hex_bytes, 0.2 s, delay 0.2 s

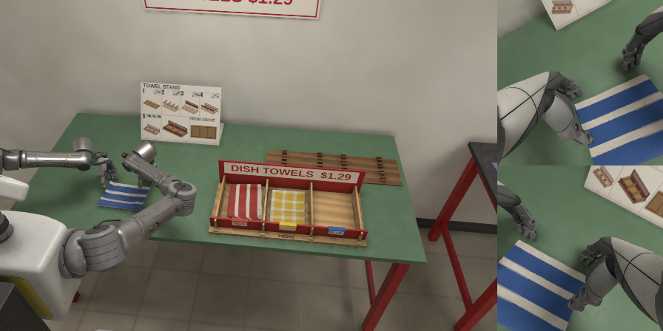R -470 1319 1234, -25 90 -34, 10 38 92, 85, tips 10 1 134, 25 102 136, 6 101 136, -11 102 131. L -623 1320 1244, 17 91 -39, -10 -38 -92, 85, tips 10 0 134, 25 -101 135, 7 -102 135, -11 -102 131. Base. Camera 1363, 1 70 72, 100 -1 0

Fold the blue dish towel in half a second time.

8028047F98008008002F38008008008008008008008008008008008008047F87F58008008002FC800800800800800800800800800800800800800800800
